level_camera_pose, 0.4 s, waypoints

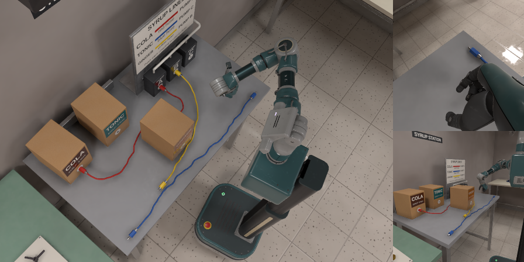R 283 1568 959, -24 75 62, 93 35 -7, 24, tips 15 20 124, 15 75 125, 6 43 74, -10 40 66, -22 39 59. Base. Camera 1665, 8 91 40, 100 -9 0
R571892490476575562593535493024t500500500i500500500m500500500r500500500l500500500 B500500500

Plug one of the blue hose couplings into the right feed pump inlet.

R594898483516577562588518455024t500501500i500499500
